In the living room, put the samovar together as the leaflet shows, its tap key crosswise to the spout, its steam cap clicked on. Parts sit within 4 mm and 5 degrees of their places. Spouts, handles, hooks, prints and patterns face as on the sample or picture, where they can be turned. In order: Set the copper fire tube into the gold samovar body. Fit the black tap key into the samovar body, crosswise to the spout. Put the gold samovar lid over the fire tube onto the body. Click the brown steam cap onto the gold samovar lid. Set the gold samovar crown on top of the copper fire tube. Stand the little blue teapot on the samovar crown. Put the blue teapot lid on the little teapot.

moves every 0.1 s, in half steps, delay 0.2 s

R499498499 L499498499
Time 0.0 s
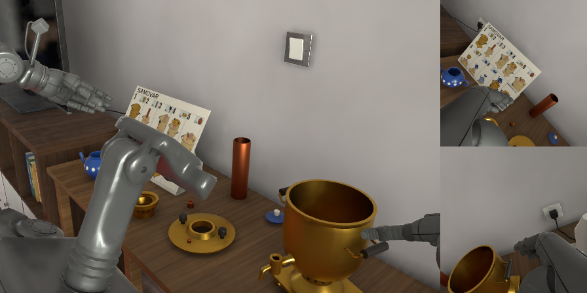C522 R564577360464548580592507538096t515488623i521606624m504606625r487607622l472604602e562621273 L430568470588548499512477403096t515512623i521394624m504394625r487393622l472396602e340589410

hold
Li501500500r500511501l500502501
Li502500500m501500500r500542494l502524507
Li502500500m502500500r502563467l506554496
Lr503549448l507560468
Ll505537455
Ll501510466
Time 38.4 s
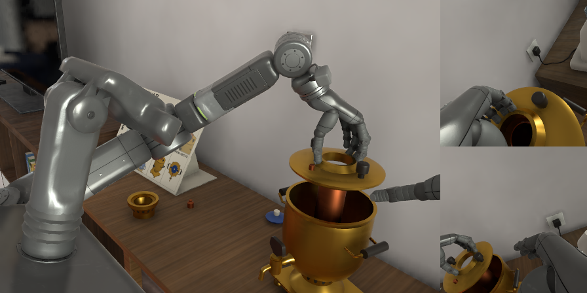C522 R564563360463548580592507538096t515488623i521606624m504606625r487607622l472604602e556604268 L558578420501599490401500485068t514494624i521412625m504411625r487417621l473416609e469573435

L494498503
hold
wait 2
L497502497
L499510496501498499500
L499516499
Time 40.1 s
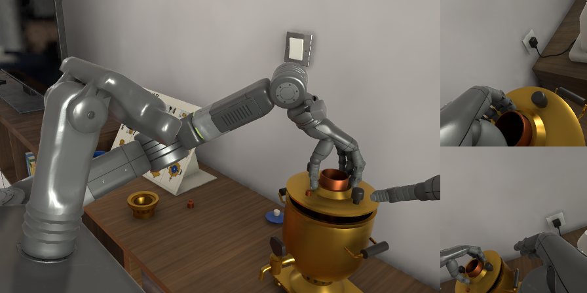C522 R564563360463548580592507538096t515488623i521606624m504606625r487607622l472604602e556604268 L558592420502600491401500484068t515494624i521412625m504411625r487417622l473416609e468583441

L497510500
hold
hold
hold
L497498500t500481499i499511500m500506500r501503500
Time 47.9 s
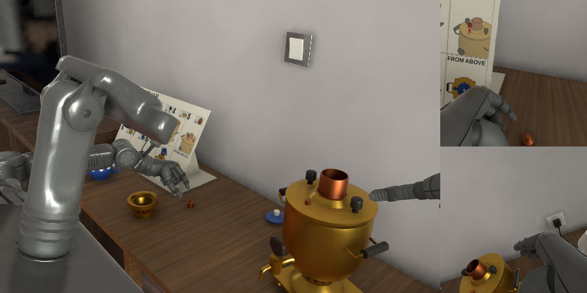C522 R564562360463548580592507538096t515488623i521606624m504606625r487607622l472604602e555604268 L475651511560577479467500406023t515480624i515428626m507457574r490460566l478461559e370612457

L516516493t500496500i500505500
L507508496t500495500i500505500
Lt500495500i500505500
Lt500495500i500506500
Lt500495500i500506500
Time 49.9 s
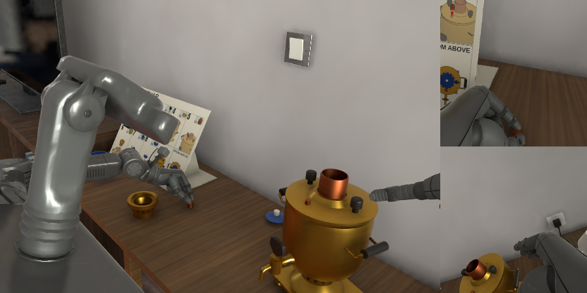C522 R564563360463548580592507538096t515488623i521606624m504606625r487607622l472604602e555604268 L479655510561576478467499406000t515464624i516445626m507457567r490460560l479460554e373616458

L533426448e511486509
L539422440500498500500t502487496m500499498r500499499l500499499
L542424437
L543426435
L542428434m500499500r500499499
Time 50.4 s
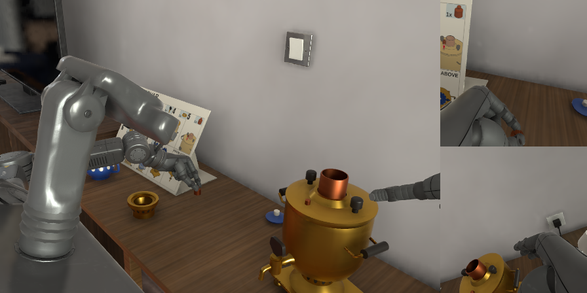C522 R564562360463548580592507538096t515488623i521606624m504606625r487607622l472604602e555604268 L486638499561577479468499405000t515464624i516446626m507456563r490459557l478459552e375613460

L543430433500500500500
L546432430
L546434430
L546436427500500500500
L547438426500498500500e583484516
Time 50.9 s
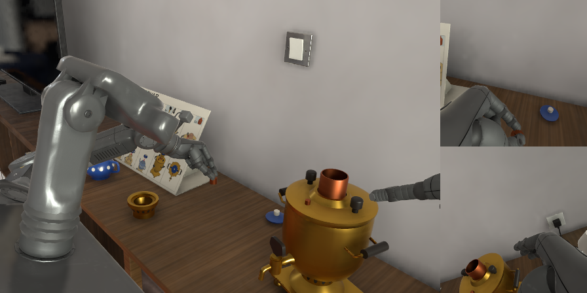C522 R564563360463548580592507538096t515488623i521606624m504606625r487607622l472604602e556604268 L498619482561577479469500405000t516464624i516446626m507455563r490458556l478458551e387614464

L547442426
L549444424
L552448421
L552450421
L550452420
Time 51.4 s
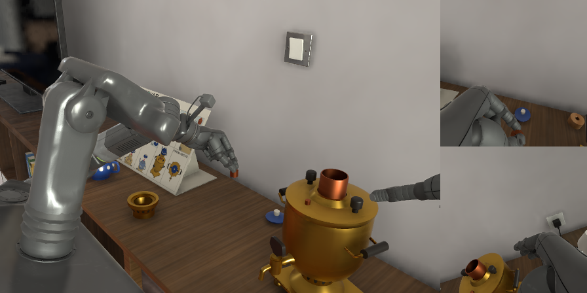C522 R564563360463548580592507538096t515488623i521606624m504606625r487607622l472604602e556604268 L511604463561577480470499405000t516464624i516446626m507455563r490457556l478458551e410610468

L550456420500498500500
L552460418e594460475
L553466417e589458468
L553470417e582458464
L549476421e568448464
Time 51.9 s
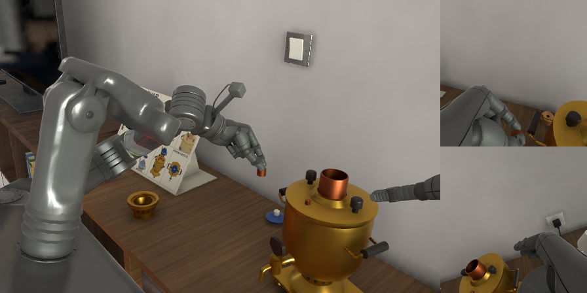C522 R564563360463548580592507538096t515488623i521606624m504606625r487607622l472604602e556604268 L525592442561577481470499404000t516464624i516446626m507455563r490457556l478458551e436601464

L543482430500498500500e558454465
L540488438e554466464
L534494447e541470468
L527498454e529470475
L519504465e520480480
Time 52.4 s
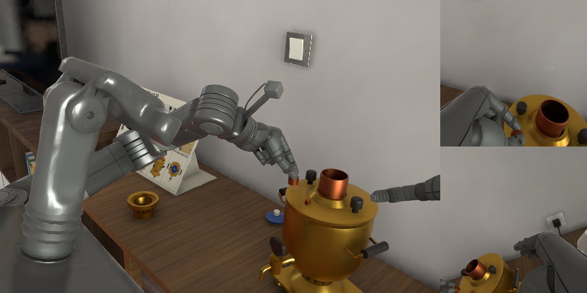C522 R564563360463548580592507538096t515488623i521606624m504606625r487607622l472604602e556604268 L539587422561577482472499404000t516464624i516446626m507455563r490457556l478458551e454590454

L512508477
L504506490
L500502497
hold
hold
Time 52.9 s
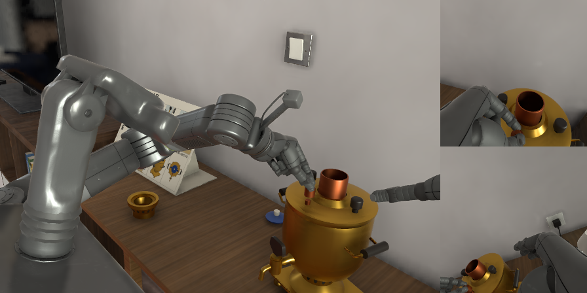C522 R564563360463548580592507538096t515488623i521606624m504606625r487607622l472604602e555603267 L544589414561577482472500404000t516464624i516446626m507455563r490457556l478458551e459586450

hold
hold
L496498501500498500500
L494498503
hold
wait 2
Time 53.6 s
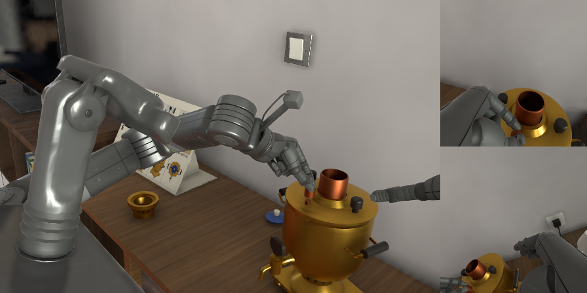C522 R564563360463548580592507538096t515488623i521606624m504606625r487607622l472604602e555603267 L544589414561577482472499404000t516464624i516446626m507455563r490457556l478458551e459586450

L497504500504500501500
L497510500507500501500
L497512500
L496514501503500500500
L496514501
L496510501
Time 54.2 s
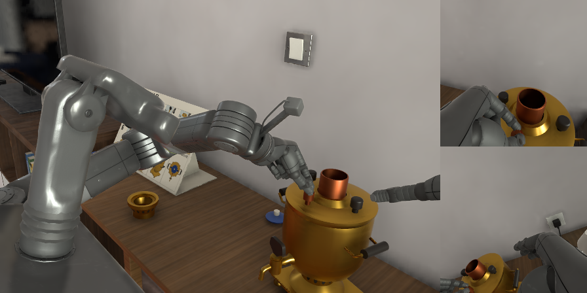C522 R564563360463548580592507538096t515488623i521606624m504606625r487607622l472604602e555603267 L544591414560578484472502404000t516464624i516446626m507455563r490457556l478458551e459586450

L497504500
L497500500
hold
hold
L497500500
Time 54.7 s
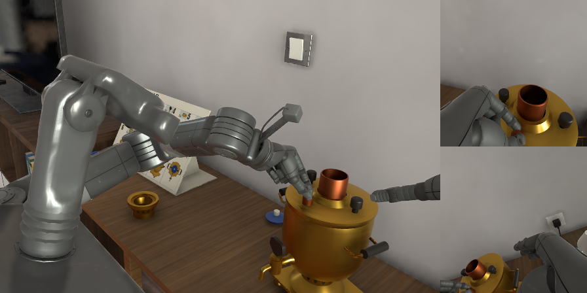C522 R564563360463548580592507538096t515488623i521606624m504606625r487607622l472604602e555603267 L544593414560578485472503404000t516464624i516446626m507455563r490457556l478458551e459588450

L497504500
L497506500
L499508501t500487496i503515494
L499510501
L500512500
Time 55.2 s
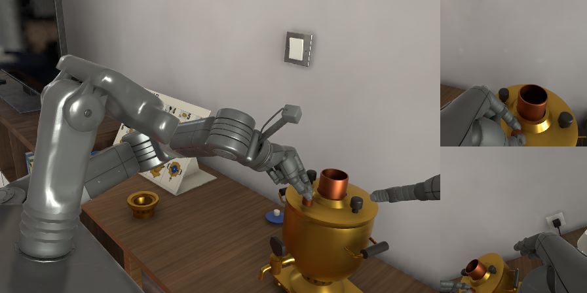C522 R564563360463548580592507538096t515488623i521606624m504606625r487607622l472604602e555603267 L543593414561578485472503404000t516464624i516446626m507455563r490457556l478458551e459588451

L500512500
hold
hold
L500516500
L500520500
L500524500
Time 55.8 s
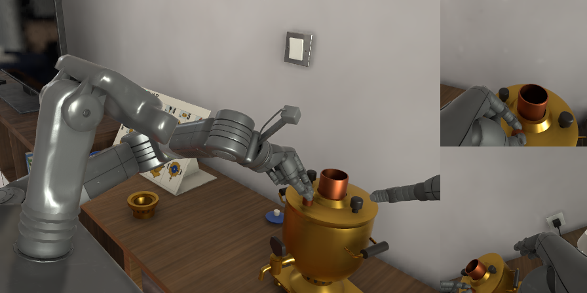C522 R564563360463548580592507538096t515488623i521606624m504606625r487607622l472604602e555603268 L543594414561578485472503404000t517464624i518446626m507455563r490457556l478458551e459589451

L503528500
L503532500
L503534500
L501534499
hold
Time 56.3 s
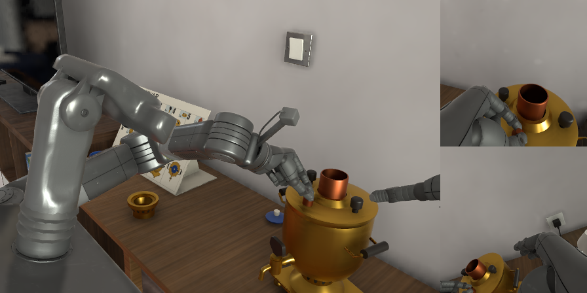C522 R564563360463548580592507538096t515488623i521606624m504606625r487607622l472604602e555604268 L544594414562577485472504404000t519464624i518446625m507455563r490457556l478458551e458590451

hold
L503520500
L500508500
L500500500
L497494500e501488499
L497492500t499486495e499486499
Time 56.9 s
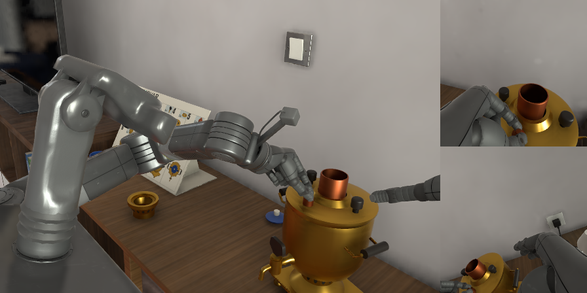C522 R564563360463548580592507538096t515488623i521606624m504606625r487607622l472604602e555604268 L544594414562577485472503404000t519464624i518446625m507455563r490457556l478458551e459590451

L496490501
hold
hold
hold
hold
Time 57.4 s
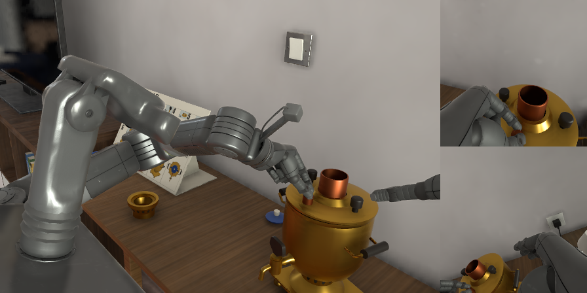C522 R564562360463548580592507538096t515488623i521606624m504606625r487607622l472604602e555603268 L544593414560578485472503404000t517464624i518446626m507455563r490457556l478458551e458587451

L497500500t501493498i501508497
Lt501500500i500501500
L497502500t500501500i500499500
L497500500t500501500i500499500
Lt500502500i500498500
Lt500502500i500498500
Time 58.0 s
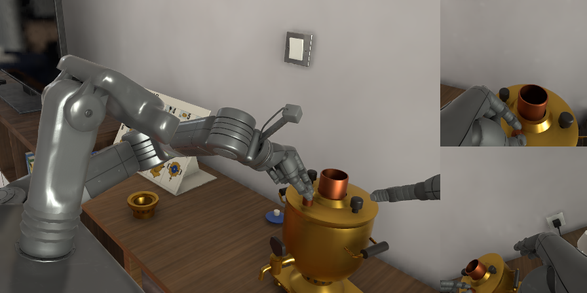C522 R564562360463548580592507538096t515488623i521606624m504606625r487607622l472604602e555603268 L543594414560578485472503404002t517466624i517444626m507455563r490457556l478458551e458588451

Lt500507500i499491500m500501504r500500503l501502502
Lt499505500i498492500m500501506r500501504l501502503
Lt499503500m500500506r500503504l501502506
Li499498499m499499504r500501505
Lm499500502r500501505
L497500500i499500500m500500502r500500504l500500502
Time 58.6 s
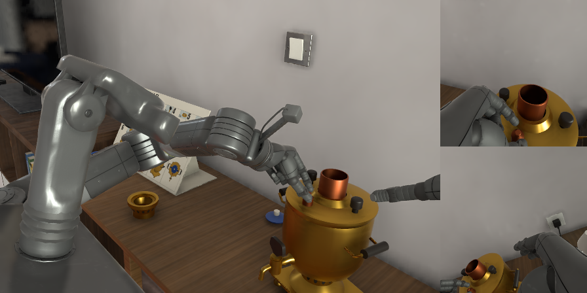C522 R564563360463548580592507538096t515488623i521606624m504606625r487607622l472604602e555603267 L543593414560578485472503404012t516472624i516435626m507456569r490460561l479461556e458588451

Lm500500502l500500502
Lm500500502
Lm500500502r500500501
hold
L491488503
L479470507m500501501e487480507
L460454514e467456515
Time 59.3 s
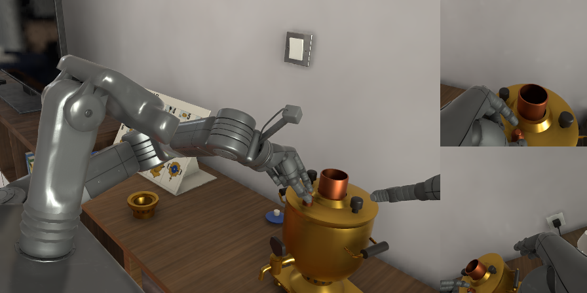C522 R564563360463548580592507538096t515488623i521606624m504606625r487607622l472604602e555603267 L543594414560578485472503404012t516472624i515435626m506456573r490460566l479461559e458588451

L446446522499498499500e449442522
L435464536497496497500e433460532
L430502554497494494500e422500543
L427530569497494494500
L427542571497494494500
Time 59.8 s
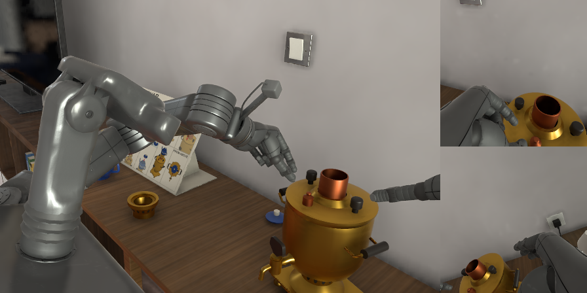C522 R564562360463548580592507538096t515488623i521606624m504606625r487607622l472604602e556604268 L533584419562577485474502404012t516472624i515435626m506457574r490460566l479461559e448578455

L430544569497494494500
L429546567497494494500e396546532
L429546567499494493500e388542523
L427546566499494496500e385546514
L426546567499494496500e385550503
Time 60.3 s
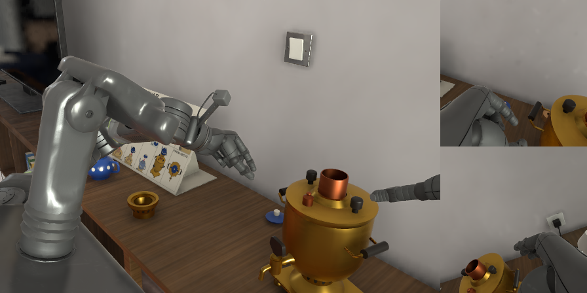C522 R564563360463548580592507538096t515488623i521606624m504606625r487607622l472604602e556604268 L515595437567573487479501402011t516472624i515435626m506457574r490460566l479461559e423589467

L426548564499494496500e378542493
L427548563499494496500
L424546563500494494500
L423546561500494494500
L424544560497494494500
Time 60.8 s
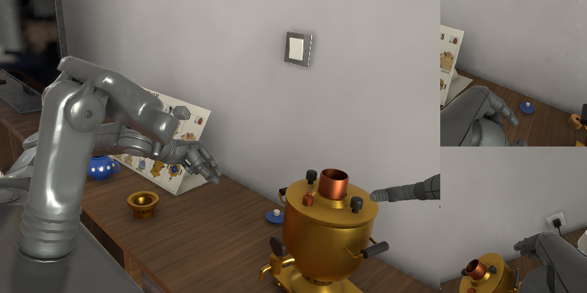C522 R564562360463548580592507538096t515488623i521606624m504606625r487607622l472604602e555604268 L497607454571570490485501401011t516472624i515435626m506457574r490460566l479461559e391600467

L423546559497494494500
L420546559499494496500
L420546556499494496500
L420544556500494494500
L420544556500496494500e438470437
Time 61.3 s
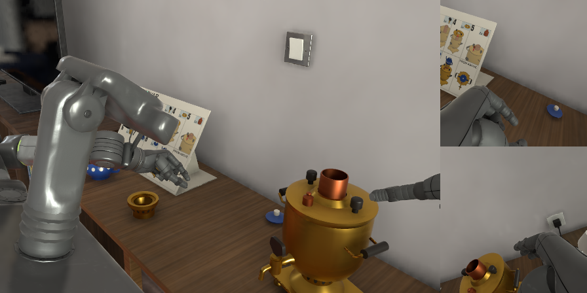C522 R564562360463548580592507538096t515488623i521606624m504606625r487607622l472604602e556604268 L476620471575566493490500401011t516472624i515435626m506457574r490460566l479461559e360598452

L419544554500496494500
L419544552500494494500
L419546549499494496500
L425540543499494496500
L432534539499496496500
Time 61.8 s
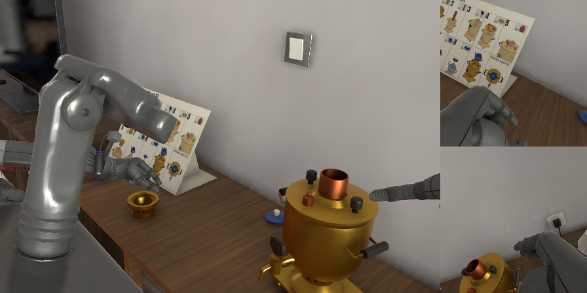C522 R564563360463548580592507538096t515488623i521606624m504606625r487607622l472604602e555604267 L455632485578562496495500400011t516472624i515435626m506457574r490460566l479461559e344590436

L442530532500496494500
L450528526500496497500
L464524521500496497500
L474522517500496497500
L487514510500496497500
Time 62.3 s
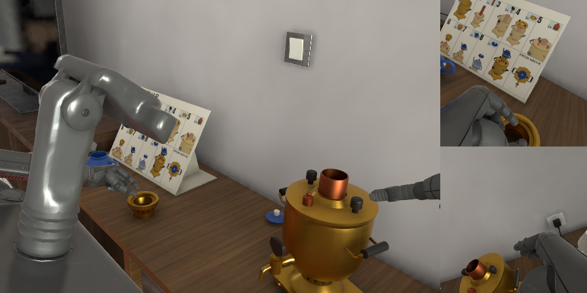C522 R564563360463548580592507538096t515488623i521606624m504606625r487607622l472604602e555604268 L439642495581559499498500400011t516472624i515435626m506457574r490460566l479461559e339588429

L494506503
hold
hold
hold
hold
hold
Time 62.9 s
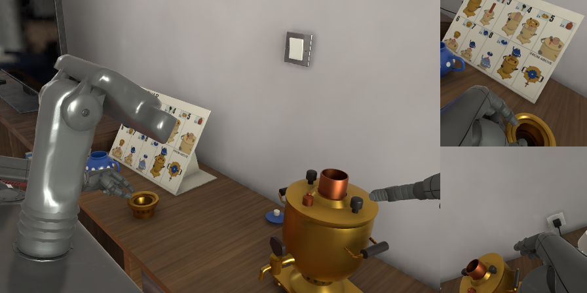C522 R564563360463548580592507538096t515488623i521606624m504606625r487607622l472604602e555604268 L435646498582558500501499400011t516472624i515435626m506457574r490460566l479461559e338591429

L501496499
L503496497
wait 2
L499496499
hold
Lt499504501i500494501m500500505r500500501
Lt499516502i501481502m499498520r500502512l501502505
Lt499530501i504469501m497478542r498488541l501499526
Lt500533498i503470498m496445544r497461553l497476546
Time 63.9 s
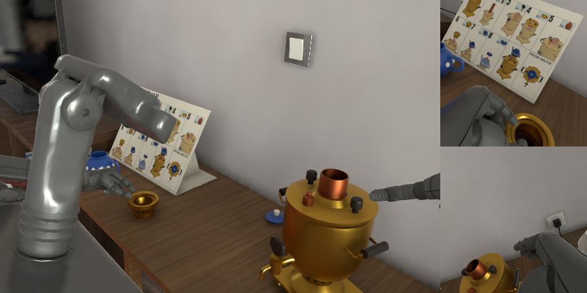C522 R564563360463548580592507538096t515488623i521606624m504606625r487607622l472604602e555604268 L436645498582558500501499400013t515473625i515433626m506457575r490460566l479461559e338591429

Lt501524496i505479496m499447527r497436539l492440537
Lm501465507r500453515l492439514
Lm501483500r501476500l497465498
Lr500488497l500488496
Ll501496498
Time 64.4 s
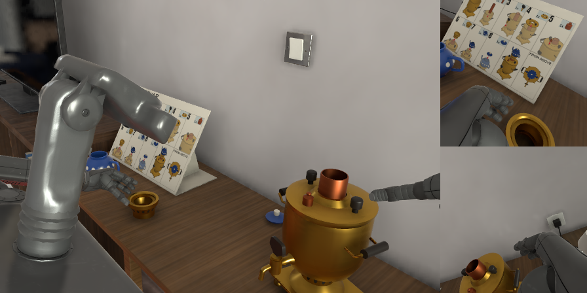C522 R564563360463548580592507538096t515488623i521606624m504606625r487607622l472604602e555604268 L436645498582558500501499400096t515510623i520395625m504402626r487405624l472410608e338591429

Ll500496498
L506502497
L518512499501500499500
L530520499
L534522500
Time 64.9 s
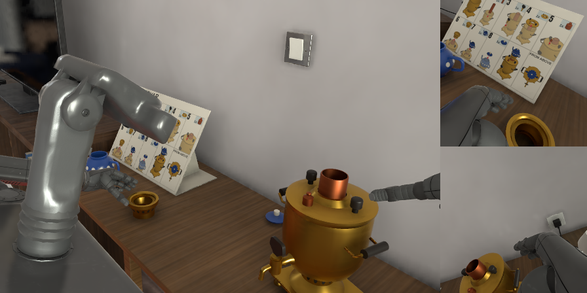C522 R564562360463548580592507538096t515488623i521606624m504606625r487607622l472604602e555604268 L436645498581558501501500400096t515512623i521394624m504394626r487393621l472397603e338591429

L530518499
L523514500
L514508500
L504502499
hold
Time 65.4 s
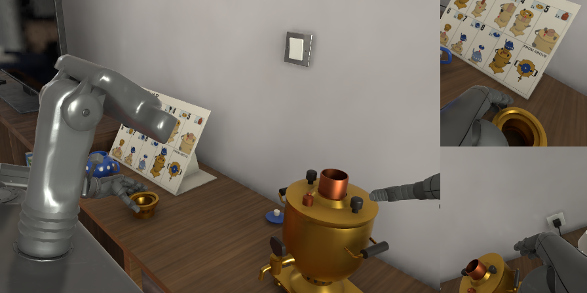C522 R564563360463548580592507538096t515488623i521606624m504606625r487607622l472604602e555604268 L444651498582557501501500400096t515512623i521394624m504394626r487393621l472396602e341599434

hold
hold
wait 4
L501500499500498497500t500491501i500504501m500504499r500505500l500503502
L503502497t500485501i500509501m500509499r500511500l500507504
Lt499484501i500512501m500511500r500513500l501509504
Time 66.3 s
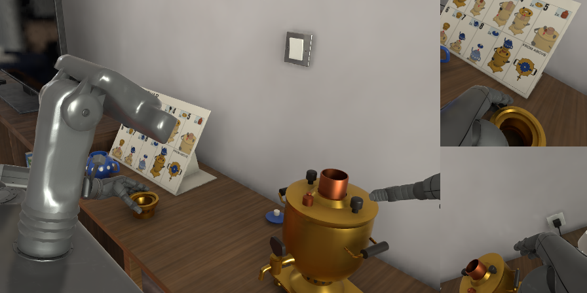C522 R564563360463548580592507538096t515488623i521606624m504606625r487607622l472604602e555604268 L444651498582557501501500400096t515512623i521394624m504394626r487394621l472396602e342599435

Lt499494501i500505501m500513501r500513500l501509504
Lt500497501i500502501m500503501r500504500
Lt500486501i500508502l500501501
Lt501473500i499513502m500502500
Lt501467498i499518502m500506499
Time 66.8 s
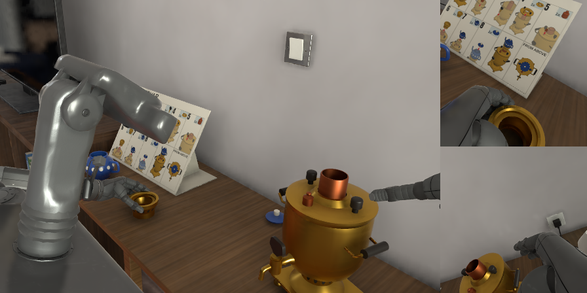C522 R564563360463548580592507538096t515488623i521606624m504606625r487607622l472604602e555604268 L445652498583556501502500400086t516503624i521400625m504404626r487409621l473407608e342601435

Lm500507500
Lt501471499i499520502m501508500
Lm501509500
hold
L500494500
L503478497
L509458492500502500500
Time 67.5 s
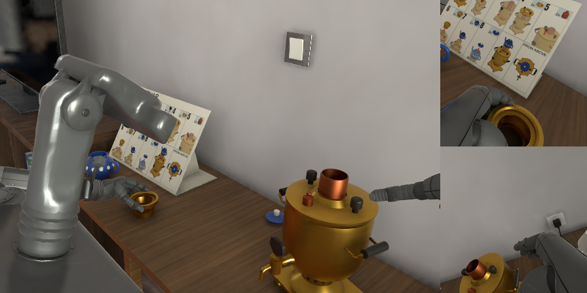C522 R564563360463548580592507538096t515488623i521606624m504606625r487607622l472604602e555604268 L445652498583556501502500400083t515499624i522399625m503402625r487408621l473408608e342601435

L524444479
L544438465500502500500
L558436457500504500500
L567434451
L568434450500504500500t503472498i497520502
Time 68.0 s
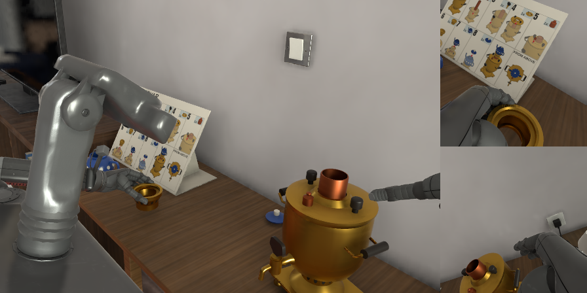C522 R564562360463548580592507538096t515488623i521606624m504606625r487607622l472604602e555603268 L450642494582557501501500400083t515499624i522399625m503402625r487408621l473408608e342597435

L568434450501504499500
L570434448501504499500
L570436448500504500500
L570436448500504500500
L570438448
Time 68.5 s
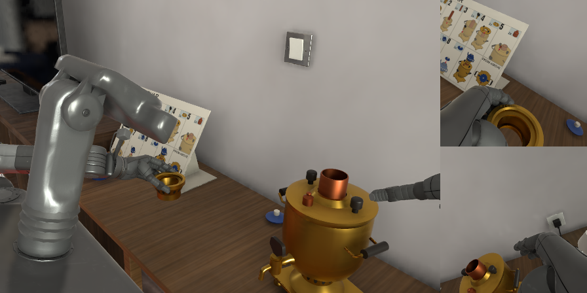C522 R564563360463548580592507538096t515488623i521606624m504606625r487607622l472604602e555604268 L468625481582557498498500400083t516499624i521399624m503403625r487408621l473408608e350597444

L570436448501504499500
L568438450
L571438450500504500500e596478549
L571440450500504500500e600470542
L570438448501504499500t500472499m502508500e600466534
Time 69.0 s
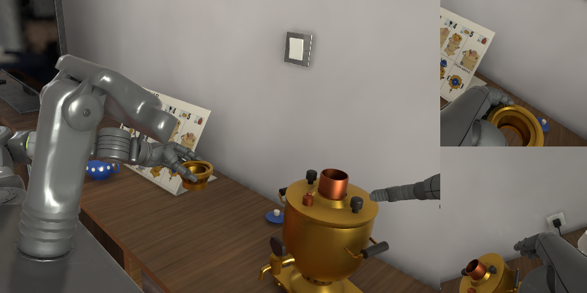C522 R564563360463548580592507538096t515488623i521606624m504606625r487607622l472604602e555603268 L487609468582557496495500400083t516499624i521399624m503403625r487408621l473408608e370597459

L570440448499504499500e604462524
L571440447499504499500
L573440448500504500500
L571444450501506499500
L573442448501506499500
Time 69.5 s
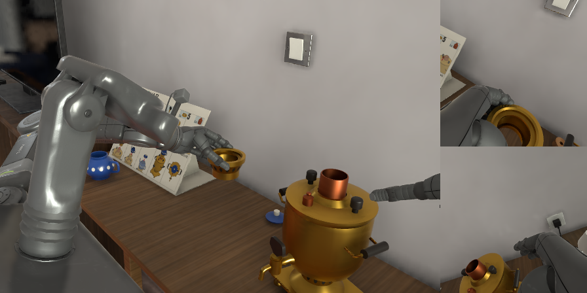C522 R564562360463548580592507538096t515488623i521606624m504606625r487607622l472604602e555604268 L506594454582557492491499400083t515499624i521399625m503403625r487408621l473408608e397587467

L573446448500506500500e598456483
L575446448e592452477
L575450448501506499500e589460471
L575454448501506499500e588468467
L577460447499506499500e584470463
